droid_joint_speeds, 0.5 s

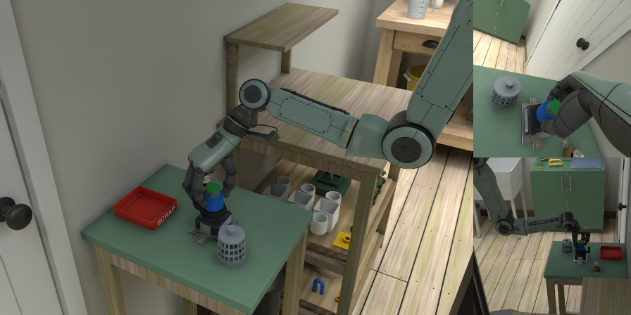R joints 12 7 94 29 -78 -52, 581 0 100, 0 0 -100, 77 64 0, 42, tips 20 24 149, 31 85 150, 8 86 149, -14 52 67. Torso joints 826. Camera 328 860 772, 19 -82 -53, -97 -23 1

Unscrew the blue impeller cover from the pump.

[0.02, 0.46, -0.65, 0.25, -0.71, -1.35, 0.76, 0.000, 0.000, 0.000, 0.000, 0.000, 0.000, 0.000, 0.000, 0.000, 0.000, 0.000, 0.000, 0.000]
